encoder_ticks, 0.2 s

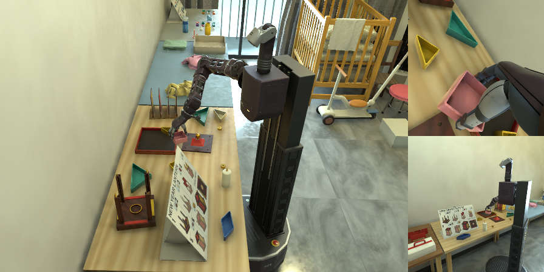R joints 41 75 -82 126 16 -51 76, 382 -251 109, -1 1 -100, 100 5 -1, 69, tips 12 -2 105, 20 80 106, 5 79 105, -8 35 47, -18 35 43. Torso joints 734. Base. Camera 820 1214 1226, -30 -75 -59, -93 36 2
2518,2900,1109,3483,2229,1472,2913,69,12,-2,105,20,80,106,5,79,105,-8,35,47,-18,35,43,734,0,0,2048

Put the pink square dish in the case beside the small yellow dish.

2509,2895,1138,3454,2232,1386,3038,54,12,10,107,20,78,107,5,68,104,-8,35,47,-18,35,43,734,0,0,2048
